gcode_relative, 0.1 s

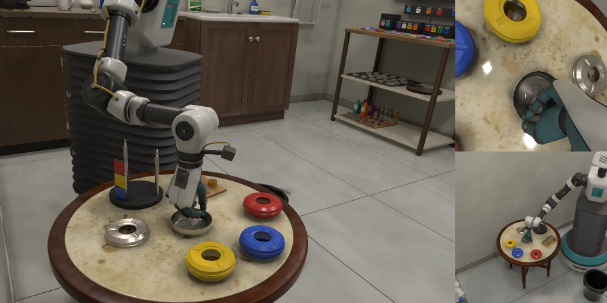R 464 -469 524, 13 54 -83, -19 -81 -56, 0, tips 15 35 124, 17 50 122, 7 44 66, -9 40 59, -21 40 53. Base. Camera 791 -1237 1030, -30 87 -38, 93 35 6

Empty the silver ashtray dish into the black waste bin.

G4 P0
